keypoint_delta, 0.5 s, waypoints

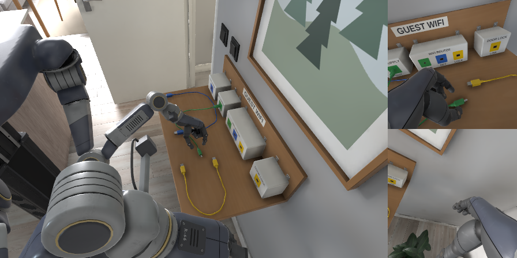R 12 419 86, 0 100 0, 100 0 -8, 96, tips 15 -12 123, 21 106 124, 4 106 125, -13 107 122, -28 104 102. L 15 713 517, 17 89 -43, -93 0 -37, 20, tips 15 -23 124, 15 -72 126, 6 -43 74, -10 -40 66, -21 -39 59. Base. Camera 766, 0 77 64, 100 0 0

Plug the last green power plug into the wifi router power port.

R500500500500500500500500500 L500503497501500501493500496t499500500i500500500m500500500r500500499l500500500 B500500500
